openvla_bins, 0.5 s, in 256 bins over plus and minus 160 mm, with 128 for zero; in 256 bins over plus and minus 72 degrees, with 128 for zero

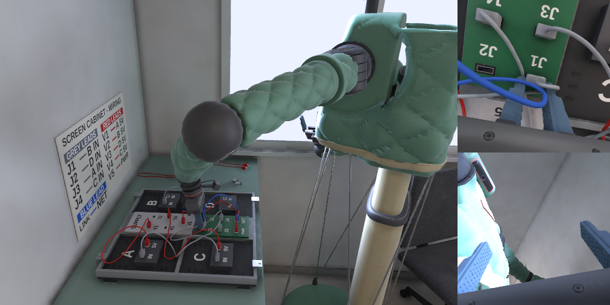R 394 -154 1521, -39 -66 -64, -79 -13 61, 110. L -98 254 1189, 19 90 39, -6 41 -91, 21. Base. Camera 1664, 1 -91 -41

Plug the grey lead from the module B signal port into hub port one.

128 128 128 128 128 128 255 122 133 131 127 133 116 1 128 128 128
